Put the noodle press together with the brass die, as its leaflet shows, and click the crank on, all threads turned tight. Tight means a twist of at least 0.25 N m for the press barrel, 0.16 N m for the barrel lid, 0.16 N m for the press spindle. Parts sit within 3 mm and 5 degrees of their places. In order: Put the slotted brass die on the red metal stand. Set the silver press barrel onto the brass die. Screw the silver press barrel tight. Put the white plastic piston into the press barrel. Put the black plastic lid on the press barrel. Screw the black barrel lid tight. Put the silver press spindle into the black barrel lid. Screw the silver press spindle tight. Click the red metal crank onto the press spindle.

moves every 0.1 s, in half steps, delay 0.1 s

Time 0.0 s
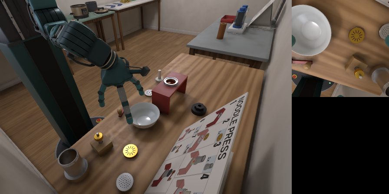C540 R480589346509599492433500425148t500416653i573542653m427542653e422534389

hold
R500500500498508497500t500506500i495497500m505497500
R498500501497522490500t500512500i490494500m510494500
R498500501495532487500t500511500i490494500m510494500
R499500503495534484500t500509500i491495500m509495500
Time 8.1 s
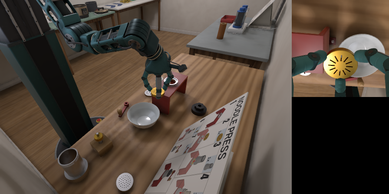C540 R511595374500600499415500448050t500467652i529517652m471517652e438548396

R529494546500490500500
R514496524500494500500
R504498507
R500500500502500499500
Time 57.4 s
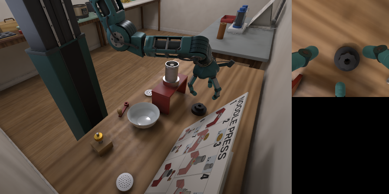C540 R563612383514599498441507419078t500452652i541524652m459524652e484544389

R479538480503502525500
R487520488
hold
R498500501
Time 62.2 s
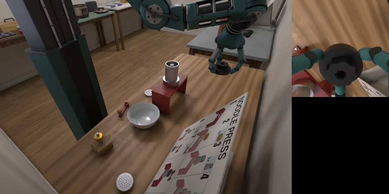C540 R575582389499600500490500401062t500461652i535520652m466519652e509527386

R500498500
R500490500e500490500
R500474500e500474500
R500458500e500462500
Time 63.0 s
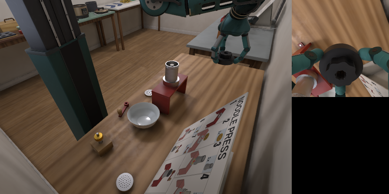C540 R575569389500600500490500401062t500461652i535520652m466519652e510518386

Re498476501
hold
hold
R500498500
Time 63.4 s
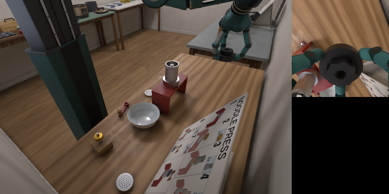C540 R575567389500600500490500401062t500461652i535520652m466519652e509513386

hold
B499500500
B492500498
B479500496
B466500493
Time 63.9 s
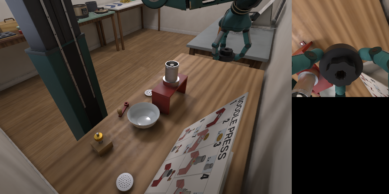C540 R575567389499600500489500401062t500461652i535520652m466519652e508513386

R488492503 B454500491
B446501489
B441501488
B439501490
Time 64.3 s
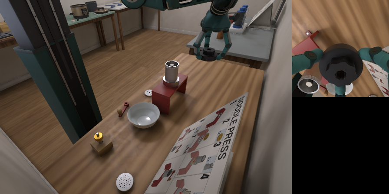C540 R556567392499600500487500401062t500461652i535520652m466519652e490513391

B441501491
B446501491
B453500493
B464500495
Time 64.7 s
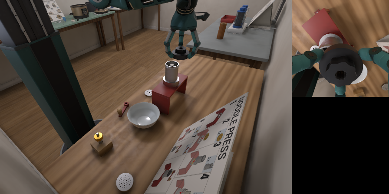C540 R531567397500600500484500401062t500461652i535520652m466519652e465513398

B477500495
B490500497
hold
hold
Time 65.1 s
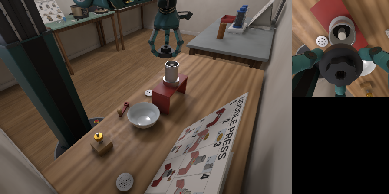C540 R519566400500600500483500402062t500461652i535520652m466519652e454513401

hold
hold
hold
hold
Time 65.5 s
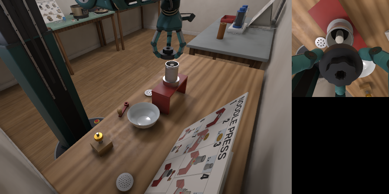C540 R521567399499600500483500402062t500461652i535520652m466519652e455513401

hold
hold
R514498502500496500500
R524494508500494500500
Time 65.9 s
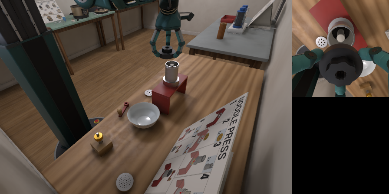C540 R521567399499600500483500401062t500461652i535520652m466519652e456512401

R528490511500492500500
R527492509500492500500
R518496505
R507498501500498500500
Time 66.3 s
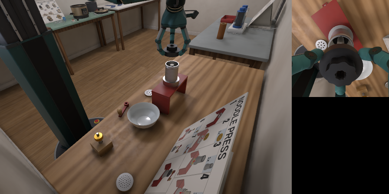C540 R526566401499600500488500401062t500461652i535520652m466519652e461507401

hold
hold
hold
R498500501
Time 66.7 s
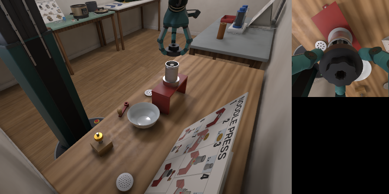C540 R527565401499600500489500401062t500461652i535520652m466519652e462506401

R498508501500498500500
R498522501500496500500
R498532501500492500500
R498532501499492498500
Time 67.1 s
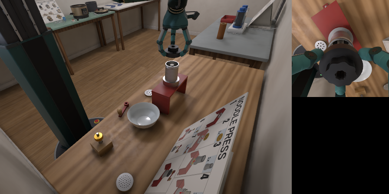C540 R527569401499600500491500400062t500461652i535520652m466519652e462505401

R500528500499494498500
R500526500500496500500
R500520500
R500518500
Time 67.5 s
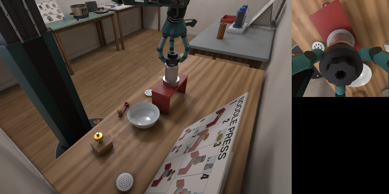C540 R527574402500600500495500400062t500461652i535520652m466519652e463504401

R500518500
R500514500
R500510500
R500506500
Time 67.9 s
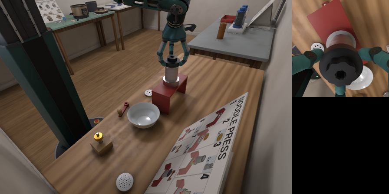C540 R527578402500600500496500400062t500461652i535520652m466519652e465502400

R500504500500508500500
R500502500500522500500i486491496
R498500501500544500500
R498502501500570500500
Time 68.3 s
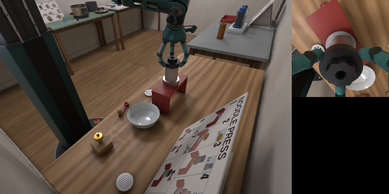C540 R527579402500600500484500401062t500461652i535520652m466519652e461507401

R498502501500586500500
R498502501499590498500
R498502501499590498500i487491496
R498502501500590500500i487491496
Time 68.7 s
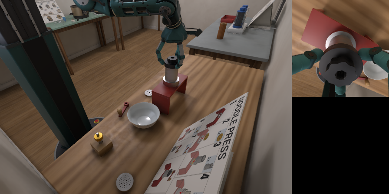C540 R527579402500600500429500430062t500461652i535520652m466519652e449519406

R499502503500590500500i487491496
R499502503500590500500i487491496
R499502503500570500500i487491496
R499500503499534498500i487491496
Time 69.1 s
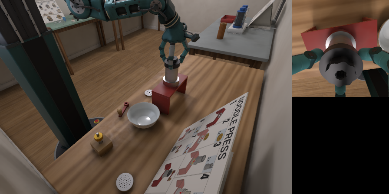C540 R527579402500600501401500489062t500461652i535520652m467519652e444523411

Ri487491496
Ri487491496
Ri487491496
Rt500505499i493495499m507496499
R500500500501498502500t500501500i499500500m500500501
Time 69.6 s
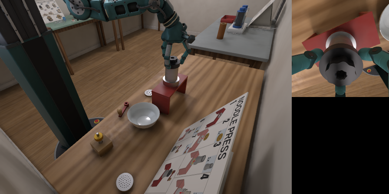C540 R527579402501600500400501497062t500461652i535520652m467519652e444523411

R500498500499494503500t500499500i501500500m499500500
R500500500499490503500t500498500i501501500m499501500
R500500500500476504500t500498500i502501500m498501500
R500500500498454510500t500498500i502501500m498501500
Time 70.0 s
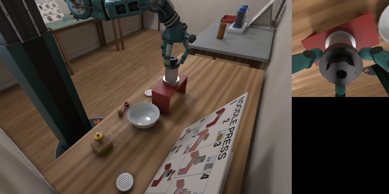C540 R527579402499600500400499493066t500459652i537521653m465520653e445522411

R502500499494428516500t500495500i505503500m494503500
R503500501490404520500t500495500i504502500
R504500503487390519500i502501500
R503500505485386514500
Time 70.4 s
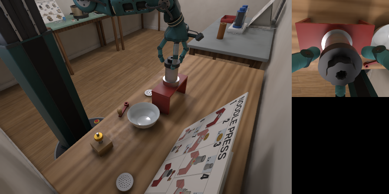C540 R527579402489599490424485437076t500454652i541524653m460523653e457512408

R499500503486386509500
R496498502493386503500
R496498500498386501500
R496500497500384500500
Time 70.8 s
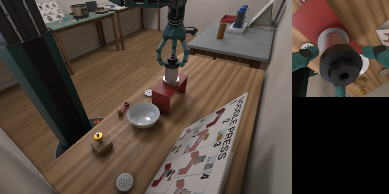C540 R527579402500597475499475403078t500453652i541524653m459524653e463506408

R499500498502384499500
R499500498503386501500
R499500498500386500500
R499498498500386500500
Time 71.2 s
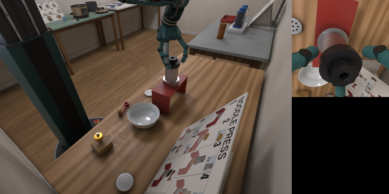C540 R527579401517597483567476430078t500453652i541524653m459524653e465503408

R496500497500386500500
R499498498500386500500
R501500497498386501500
R503500496498386501500
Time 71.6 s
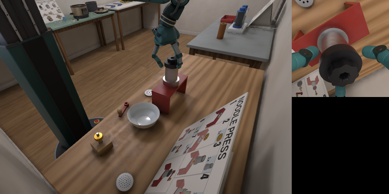C540 R527579401525597502597475505078t500453652i541524653m459524653e466502409

R502500499500386500500
R503500501500386500500
R502500499500384500500
R502500499500384500500
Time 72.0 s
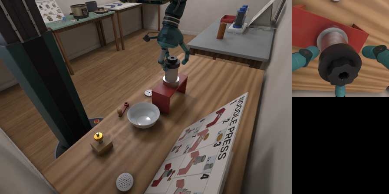C540 R527579401515597520558475577078t500453652i541524653m459524653e465504411

R502500499500386500500
R503500501500386500500
R503500501499386498500
R501502502499386498500
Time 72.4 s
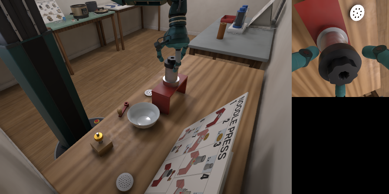C540 R527579401492597523468475591078t500453652i541524653m459524653e461509411

R501500502500386500500
R501500502500386500500
R503500501499412498500
R502500499499458498500
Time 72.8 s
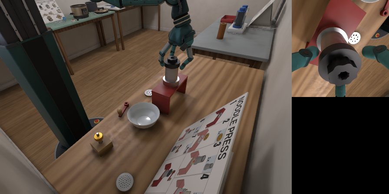C540 R527579402477597509410476537078t500453652i541524653m459524653e459510411

hold
hold
R498500501500500500500
hold
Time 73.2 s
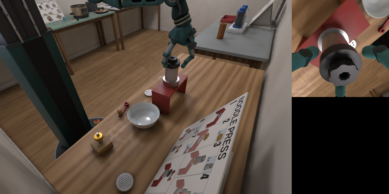C540 R527579401477597507407476528078t500453652i541524653m459524653e459511410

Rt500505500i496497500m504497500
hold
Rt500505500i496497500m505497500
Rt500505500i495497500m505497500
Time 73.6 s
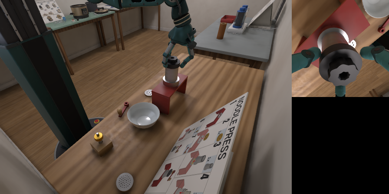C540 R527579401477597507407476527070t500457653i538522653m462522653e459511411

Rt500501500m505497500
Ri500500499m505497500
Rt500504499i496498499m504498499
Rt500510498i489494497m510494497
Rt500515496i483490495m516491494
Rt500515496i482489494m517490494
R499500498501526502500i482489495
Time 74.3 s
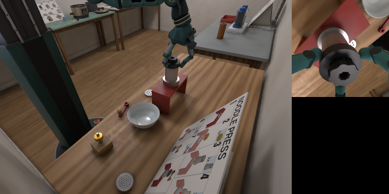C540 R527579402477597507407476528063t500460652i536521652m467519653e459511411

R498500496501570502500
R496500497500602500500
R496500497500612500500i483489495
R495500498501612502500
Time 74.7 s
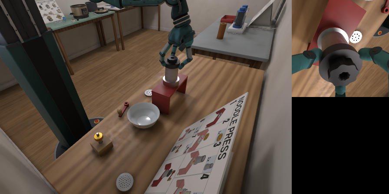C540 R527579401485597518436476573063t500460652i535520652m467519652e460510411

R495500498501612502500
R494500501500612500500
R495500503500612500500
R495500503501612502500
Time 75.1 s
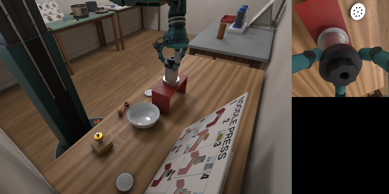C540 R527579401501597524502476597063t500460652i535520652m467519652e462508411

R495500503503612501500
R495500504502612499500
R496498506500612500500
R498498505502612499500
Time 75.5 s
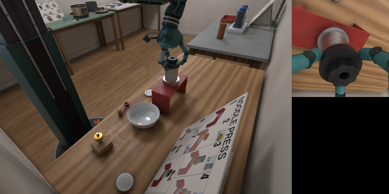C540 R527580401521597513581476554063t500460652i535520652m467519652e466503410

R498500505502612499500i484489495
R501500506502612499500i483489495
R501500506502612499500i483489495
R503498505502612499500i483489495
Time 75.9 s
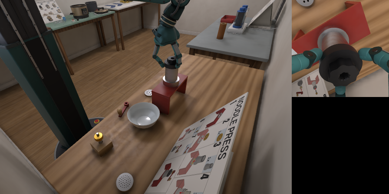C540 R527580401523597493594476475063t500460652i535520652m467519652e467502409

R503500505500612500500i483489495
R504500505499612498500i483489495
R504498505499612498500i483489495
R505500502501614497500i483488495
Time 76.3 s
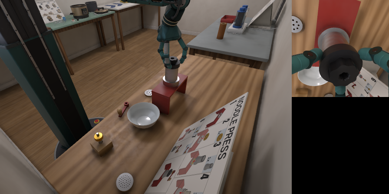C540 R527580402512597479552476418063t500460652i535520652m467519652e466503408

R507500501499614498500i483488495
R506500499499614498500i483488495
R506500499498612496500i483488495
R504498498497612499500i483488495
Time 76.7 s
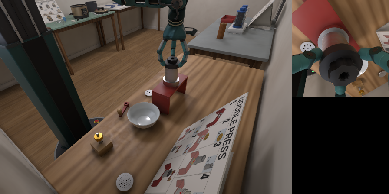C540 R527580402492597477472476407063t500460652i535520652m467519652e463506408

R504500498498612501500i483488495
R503500496500614500500t500514497i483488495
R500500496499614498500i483488494
R501500497499586498500i483488495
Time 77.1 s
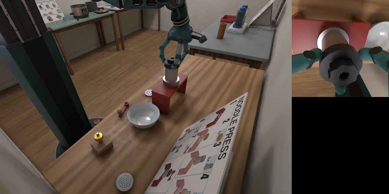C540 R527580402477597491412475460063t500460652i535520652m467519652e460510409

R502500499498542501500i484488495
Ri484488495
Ri484488495
Ri483488495
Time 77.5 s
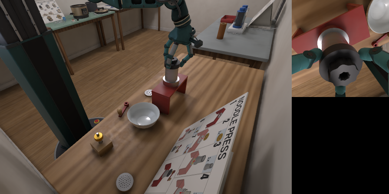C540 R527580402476597499403476498063t500460652i535520652m467519652e459510410

R500498500500498500500t500507499i491494498m508495498
Rt500499500i499500500m501500500
R500500500501494502500i501500500m499500500
R500500500501488502500t500499500i501501500m499501500
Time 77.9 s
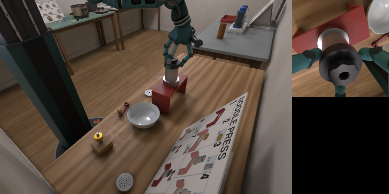C540 R527580402476597499403476497064t500459652i536521653m466519653e459511410

R500500500500474500500t500498500i501501500m499501500
R498500501500454500500t500497500i502501500m498501500
R496500502500430500500t500495500i504503500m493504500
R499500503500408500500
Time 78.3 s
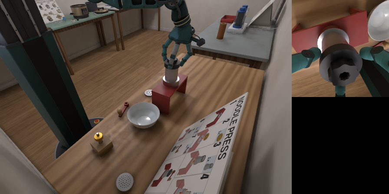C540 R527580402476597494406476477069t500457652i538522653m464521653e459510410

R499500503500394500500i502501500m496502500
R498500501500388500500
R496500502501388502500
R496500502501390502500
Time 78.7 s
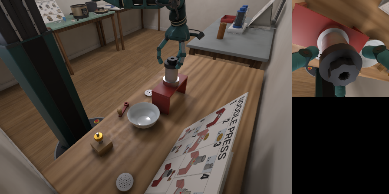C540 R527580402487597479448475418078t500453652i541524653m459524653e461509409

R498498501502390499500
R497500499502388499500
R498500496500390500500
R496500497498390501500
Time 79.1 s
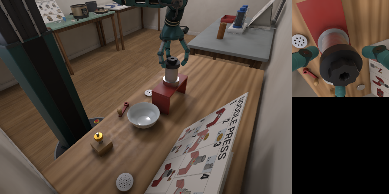C540 R527580402507597477527476407078t500453652i541524653m459524653e464505408

R497498499500390500500
R499498498501388502500
R499500498500390500500
R499500498500390500500
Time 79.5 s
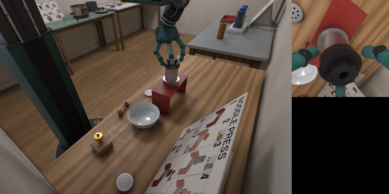C540 R527580401522597489587476458078t500453652i541524653m459524653e466502409

R499500498500388500500
R504498498500388500500
R502500499498390501500
R502500499498390501500
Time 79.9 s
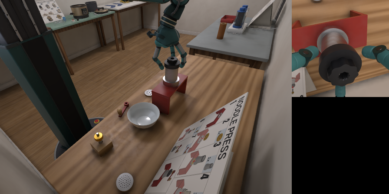C540 R527580401522597512585475546078t500453652i541524653m459524653e466503410

R502502499500388500500
R502500499500390500500
R502500499500390500500
R503500501500390500500
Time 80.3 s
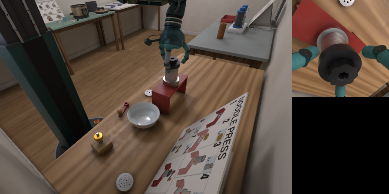C540 R527580401508597523532476592078t500453652i541524653m459524653e464505411

R503500501499388498500
R503500501499390498500
R501500502500390500500
R501500502500388500500
